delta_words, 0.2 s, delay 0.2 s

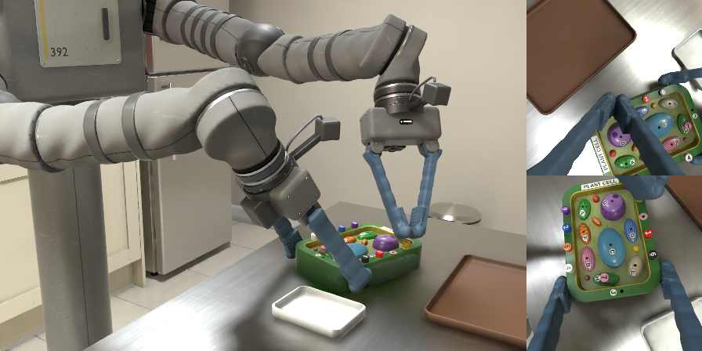R 81 290 663, 47 82 33, 58 0 -81, 111. L 193 251 676, 5 91 -42, -99 0 -11, 0. Camera 315, 0 26 97, 100 0 0

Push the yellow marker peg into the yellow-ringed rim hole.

R down 2 tipaway 0 close 8 L down 8 tipaway 0 open 1
